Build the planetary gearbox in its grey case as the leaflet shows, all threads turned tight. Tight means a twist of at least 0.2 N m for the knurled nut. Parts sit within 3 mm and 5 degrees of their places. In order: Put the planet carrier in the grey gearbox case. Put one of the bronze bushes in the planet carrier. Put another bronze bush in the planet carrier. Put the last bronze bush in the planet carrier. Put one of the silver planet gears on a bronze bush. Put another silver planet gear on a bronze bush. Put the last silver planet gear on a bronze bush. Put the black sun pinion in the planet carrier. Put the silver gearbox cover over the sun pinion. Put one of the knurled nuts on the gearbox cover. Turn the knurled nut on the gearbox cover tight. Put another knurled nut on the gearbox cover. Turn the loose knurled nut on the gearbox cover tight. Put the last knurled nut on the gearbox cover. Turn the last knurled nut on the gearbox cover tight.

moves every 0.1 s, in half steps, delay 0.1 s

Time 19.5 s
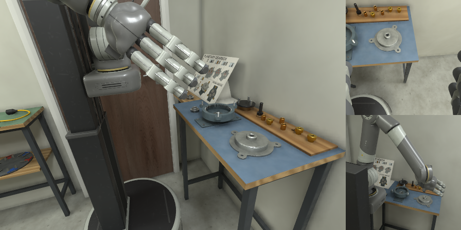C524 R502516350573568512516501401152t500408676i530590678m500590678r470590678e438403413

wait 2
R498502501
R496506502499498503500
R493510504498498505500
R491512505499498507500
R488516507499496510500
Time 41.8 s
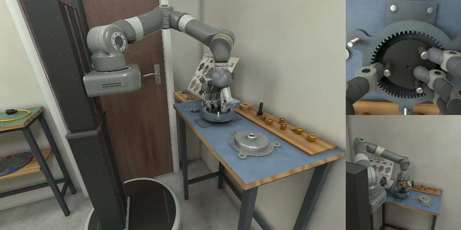C524 R550575434500600500470500596043t500460675i530543678m500526676r470543678e491472505

hold
R500500500t500513497i500488498r500489498
R500502500503500501500t500502500i500498500r500498500
R500504500t500499500i500501500m500501500r500501500
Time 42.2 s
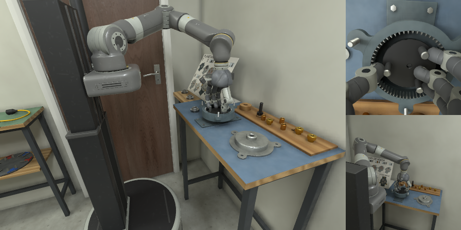C524 R550576434500600500470500596043t500460675i530543678m500526676r470543678e491472505

Rt500497500i500502500m500503500r500502500
Rt500496500i500503500m500505500r500503500
Rt500492501i500505500m500510501r500506500
Rt500491501m500515502r500504500
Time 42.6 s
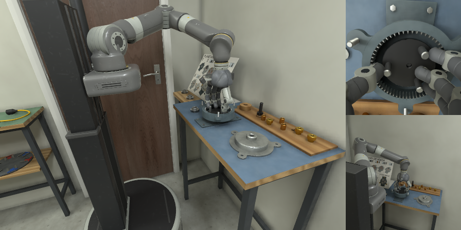C524 R550576434500600501470499596048t500459675i530547678m500530676r470546678e491471505

Rt500489502i500501500m500514502r500500499
Rt500488501i500498499r500498499
Rt500487502r500498500
Rt500486501m500502500
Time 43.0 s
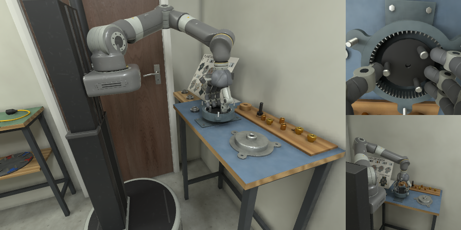C524 R549575435500600501470499595064t500457675i530547678m500545678r470547678e491471505

Rt500486501
Rt500485501
Rt500484501
Rt500483501
R502504495t500483501
Rt500482501
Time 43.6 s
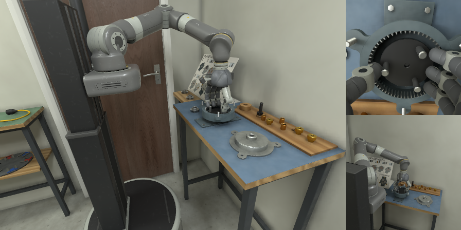C524 R549575435500600501470499595067t500455675i530546678m500546678r470546678e491471505

R501504493t500482501
R501498493t500481501r500501500
R501488493
R502474492t500482500
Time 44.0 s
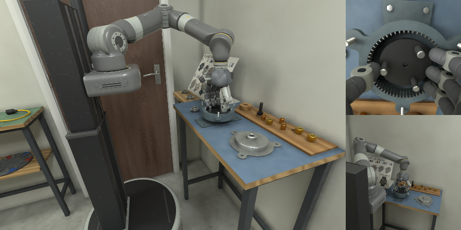C524 R549574436500600502470498595071t500452676i530546678m500546678r470546678e490470505

R502460492t500483499
R501454497t500503499
R498454501t500511500e488478500
R498462501t500513500e489486501
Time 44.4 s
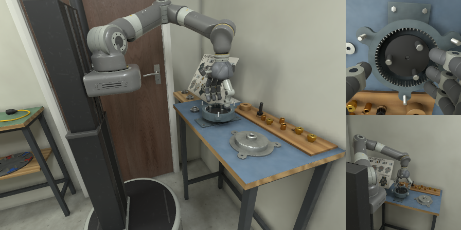C524 R549564434500600502471498596080t500443676i530546678m500546678r470547678e488465504

R500482500
hold
hold
hold
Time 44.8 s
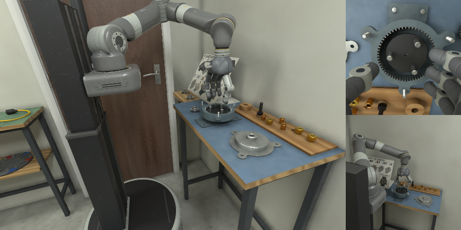C524 R549562435500600502470498596072t500451676i530546678m500546678r470547678e487464504

Rt500500501i500502501m500502501r500502500
Rt500490503i500519502m500511503r500517502
Rt500475504i500541499m500526503r500536500
Rt500466501i500559488m500532501r500559488
Rt500470498i500549484m500532497r500551484
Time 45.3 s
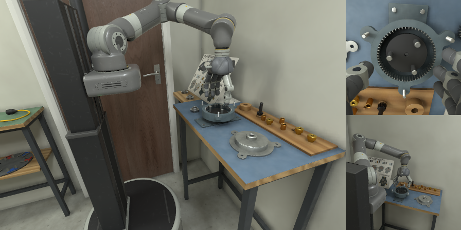C524 R549562435500600502470498595118t500429680i530587677m500570681r470584678e487464504

Ri500531485r500539480
Rt500489497i500515490r500520486
Rt500493498i500510492r500510492
Ri500508494r500505496
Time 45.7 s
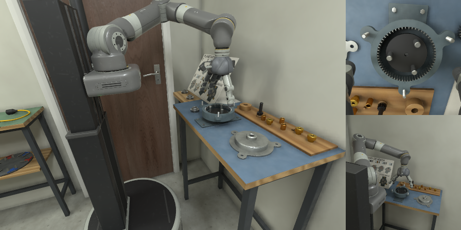C524 R549562435500600502470498595152t500409677i530620661m500590678r470623658e487464504

R504496498t500505499m500493500
R515486494502498499500t500512500m500488500
R529482491503496496500m500489499
R538490486504496495500t500509499m500489499
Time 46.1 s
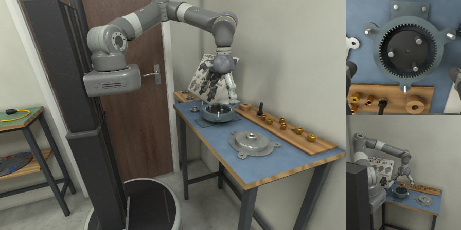C524 R553560433501600503469498595137t500418677i530625657m500578678r470625656e489462502

R544498485504496495500t500507499m500489500
R549502485504494495500t500507499m500487500
R549500485504494495500t500507499m500487500
R546500484503496494500t500507500m500488500e530508477
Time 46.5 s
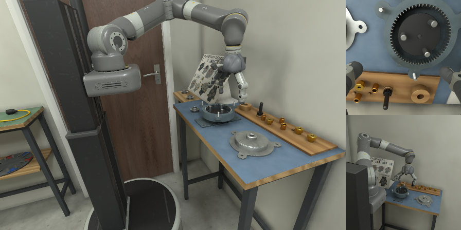C524 R563560430504600506465495594113t500427676i530625657m500563678r470625656e497462496

R546500484503494494500t500508500m500488500e529508477
R547500486503494494500t500509500m500488500e530506472
R547500486505496493500t500509500m500488500e529504470
R546500484505494493500t500510500m500488500e530504468
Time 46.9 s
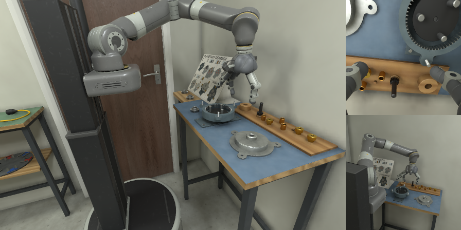C524 R574560427508599509461494592090t500436676i530625657m500549678r470625656e504464490

R546500484503494494500t500510500m500488500e528506469
R547500486504496495500t500510500m500488500e527506470
R547500486504494495500t500510500m500488500
R546498484503494494500t500511500m500488500
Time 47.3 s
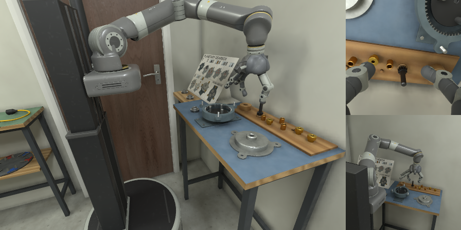C524 R584560423510599513456493590064t500447676i530625657m500534678r470625656e510465482

R546498484505494493500t500512500m500489500
R547500486505494493500t500512500m500495500
R549500485503496494500t500512500m500496500
R547502486503494494500t500512500
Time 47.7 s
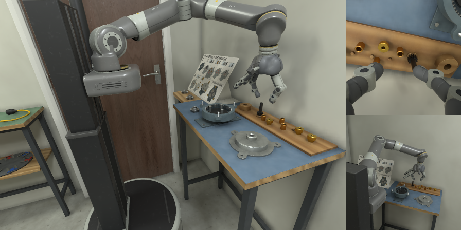C524 R595560420514598517452492588042t500460676i530625657m500525678r470625656e516466474

R544504485505492493500t500512500
R543508483507492492500t500505500m500498500
R544514485507492492500t500507498i500498502m500488496r500497503e524522464
R541520487505494493500t500506500i500499500m500499500r500499500
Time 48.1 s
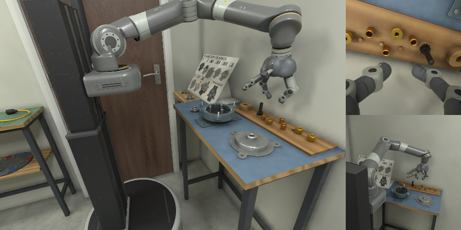C524 R605562417518596522446491584027t500470676i530625657m500520677r470625657e521470465

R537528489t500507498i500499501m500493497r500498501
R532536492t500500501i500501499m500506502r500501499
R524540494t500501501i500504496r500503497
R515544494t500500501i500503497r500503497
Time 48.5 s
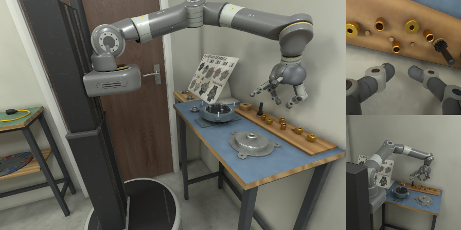C524 R612569414519595523445491583024t500474676i530623659m500521677r470621661e526476458

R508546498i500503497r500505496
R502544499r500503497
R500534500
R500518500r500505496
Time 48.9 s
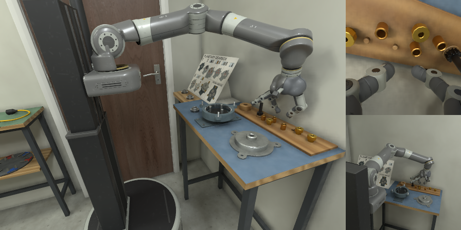C524 R613579414519595523445491583025t500474676i530622659m500523678r470619662e527482457

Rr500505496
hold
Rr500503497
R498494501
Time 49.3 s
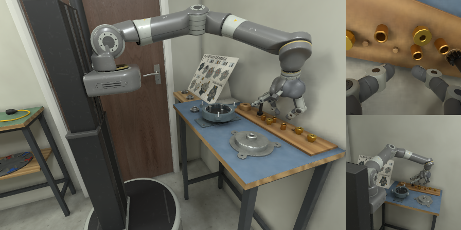C524 R613579414519595523445491583025t500474676i530622659m500523678r470624658e527482457

R493484504502504499500
R489480506501510497500
R487486505501518497500
R486494508501526497500e484494538
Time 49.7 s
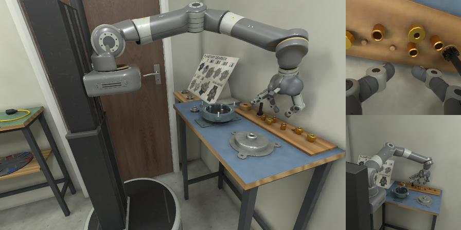C524 R611576415523595522452491587025t500474676i530622659m500523678r470625657e525479461

R481500508501528497500
R480500509502528495500
R484500509502526495500
R488506507501520497500
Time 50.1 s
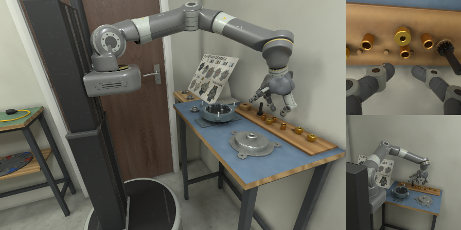C524 R608576417531594518472491595025t500474676i530622659m500523678r470625657e521477470

R491518505500512500500
R492520502
R496512502
R498502501
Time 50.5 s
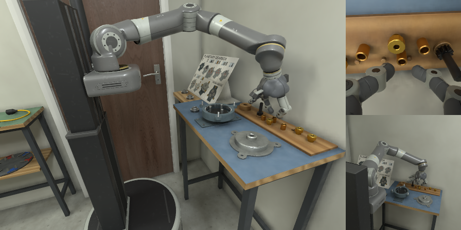C524 R606579418532594516477491597025t500474676i530622659m500523678r470625657e520478472

hold
hold
R500510500
R501522502
R501524502
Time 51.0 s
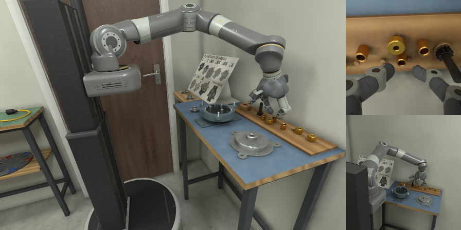C524 R606581418531594516477491597025t500474676i530622659m500523678r470625657e521479472

R500518500
R500514500
R500510500
hold
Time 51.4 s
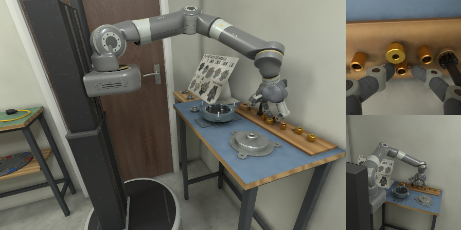C524 R606585418531594516477491597025t500474676i530622659m500523678r470625657e521481472

R500502500
R500500500t500504500i500503497m500496500
Rt500505500m500495500
Rt500505500m500495500
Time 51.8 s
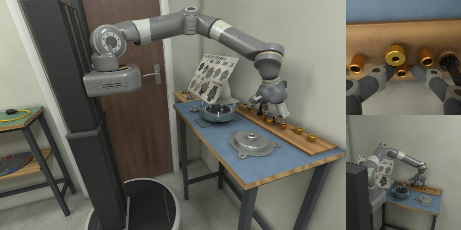C524 R606585418531594516477491597022t500476676i530622660m500521678r470625657e521481472

Rt500505500i500503497m500495500
Rt500502499m500497499
Rt500504498i500501499m500492497r500496504
Rt500507497i500497503m500488495r500493506
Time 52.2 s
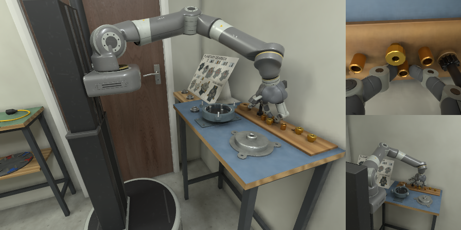C524 R606585418531594516477491597015t500479676i530621660m500518678r470625657e521481472

Rt500508497i500493505m500488495r500493506
R500498500t500509497i500492506m500488495r500492506
R500484500i500492506r500492506
R500468500i500492505r500492506
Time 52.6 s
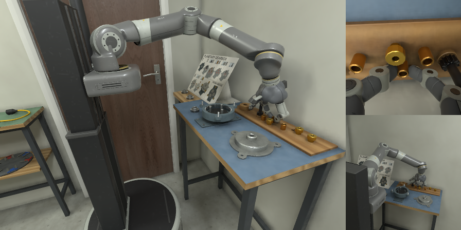C524 R606585418531594516477491597013t500480675i530613666m500517677r470616664e521480472

R496454502i500493504r500492505e490478510
R489444504r500492505
R474436512i500494503r500493504
R456436519500498500500i500493504r500492504
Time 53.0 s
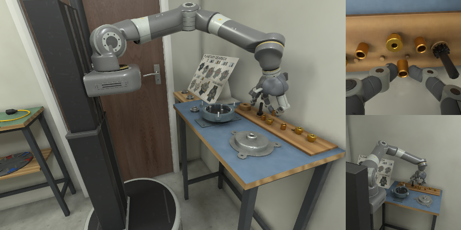C524 R605574419532594516477491597013t500480675i530605671m500517677r470606671e517473475

R437452530500488500500
R422474536501480502500i500495502r500494503e460466540
R416490539501480502500r500494502e460474540
R415498540500482500500
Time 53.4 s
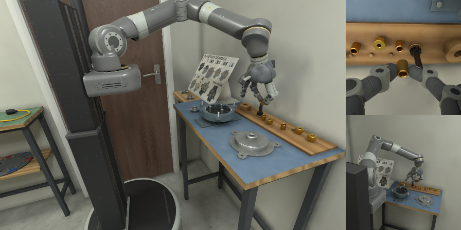C524 R590565426530593519467491594013t500480675i530597675m500517677r470598675e508464484

R412500539498482501500i500498501
R415502540499482503500
R416502539501482502500e456482536
R420500537501484502500e455486534
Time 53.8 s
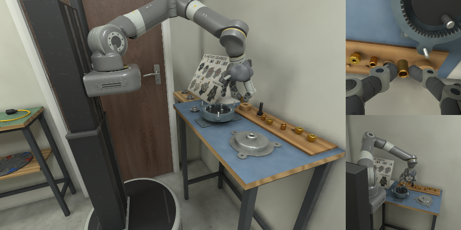C524 R571565435528593523455492589013t500480675i530595676m500517677r470594676e497458493

R429500532501486502500e460486526
R440504528501488502500
R462514518501492502500
R480522509
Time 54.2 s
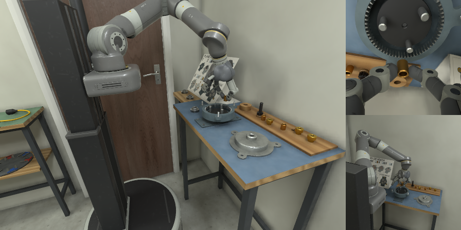C524 R556565442525593526446492584013t500480675i530595676m500517677r470594676e490456498

R492516502
hold
R500500500
hold
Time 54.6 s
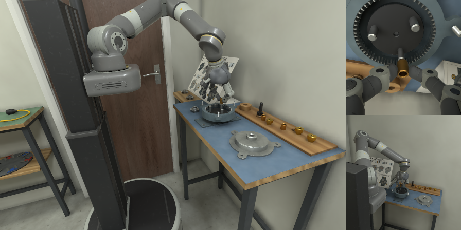C524 R554568443525593526446491583013t500480675i530595676m500517677r470594676e490457498

hold
R502502499497500499500
R502506499
R500508500497500499500
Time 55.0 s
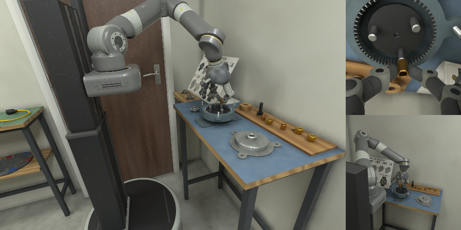C524 R554569443525594525445492583013t500480675i530595676m500517677r470594676e490458499

R500508500499500498500
R500510500
R499510498
R500510500
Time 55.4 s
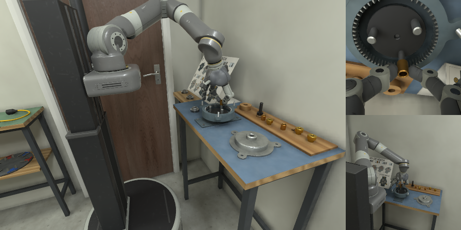C524 R554571443525594525445493583013t500480675i530595676m500517677r470594676e491459499

R500510500
R500510500
R500510500
R500510500
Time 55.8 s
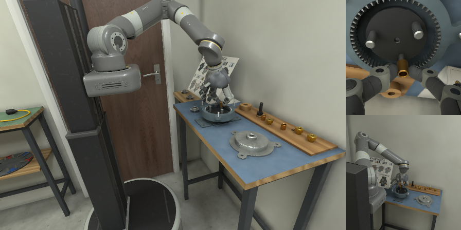C524 R554573443525594525445493583013t500480675i530595676m500517677r470594676e492460499

R500510500e503512505
R500510500
R500510500
R500510500
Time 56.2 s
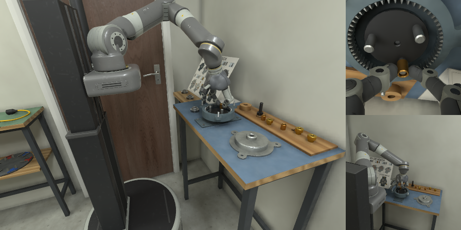C524 R554576443525594525445493583013t500480675i530595676m500517677r470594676e493462500

R500508500
R500504500
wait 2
Rt500504499m500494498
Rt500499500m500499500
Rt500498500m500501500
Rt500497500m500503500
R500502500t500497500m500503500
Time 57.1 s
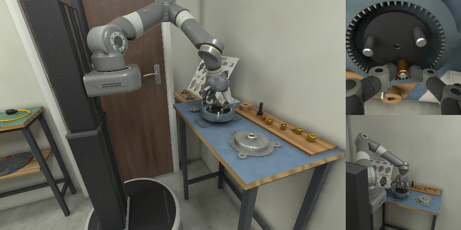C524 R554577443525594525445493583016t500478676i530595676m500518678r470594676e493463500

Ri500502499m500503500r500502499
Ri500511494r500511495
Ri500517491m500502500r500520490
R500492500i500517490r500517490
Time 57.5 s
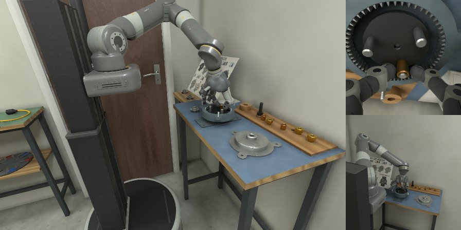C524 R554577443525594525445493583022t500476676i530601673m500521678r470601673e493463500

R500476500i500516489r500516489
R504462495i500513490r500512491
R512454489500498500500i500509492r500509493
R529462477498488501500t500496500i500505496m500504500r500504496e515492482
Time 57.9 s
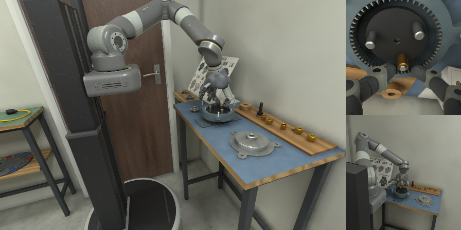C524 R555571442525594525445493583023t500476676i530621660m500522678r470622660e492458498

R550482462496474500500i500503498r500502498e548516467
R568496449494466501500e568528454
R576500443494464501500e573530442
R577500440493464499500i500501499e570532437
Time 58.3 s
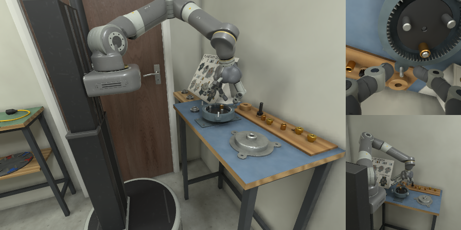C524 R567567433519595526429495571030t500472676i530624658m500526678r470624657e505463488

R578498439495464498500e566534432
R579500441495464498500
R579500441493464499500
R578498442493464499500
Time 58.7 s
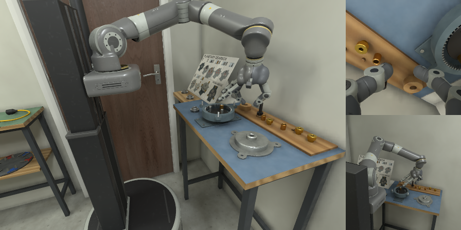C524 R584567419511596526412498547031t500472676i530623658m500526678r470625657e518471472

R578500442495466498500
R572504445494464497500
R563510452494462497500
R552522465495472498500
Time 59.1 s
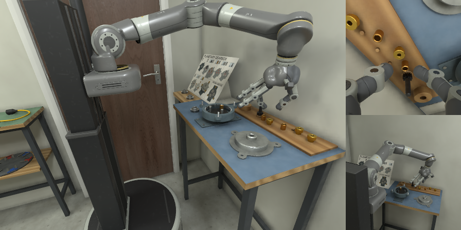C524 R600568406504597523402499520031t500472676i530623658m500526678r470625657e527478453

R538542474497488499500
R524550485
R511546494e504536495
R503530501
